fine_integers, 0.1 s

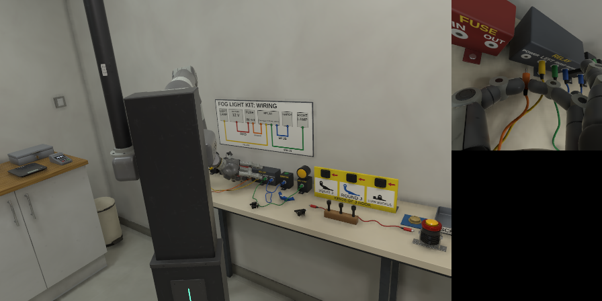R 591 -203 43, 34 -71 -62, -48 -70 53, 4, tips 0 -16 159, 30 93 177, 0 12 160, -30 93 177. Base. Camera -985 -242 733, 95 9 -31, 6 -99 -10
59145,-20320,4278,22920,-4402,6671,414,0,-1558,15855,3034,9275,17674,0,1185,16035,-3034,9266,17699,0,0,0

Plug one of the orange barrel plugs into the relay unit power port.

59253,-20318,4266,22924,-4413,6685,0,0,-756,15358,3034,9196,17709,0,-14,15432,-3034,9366,17699,4,0,-3
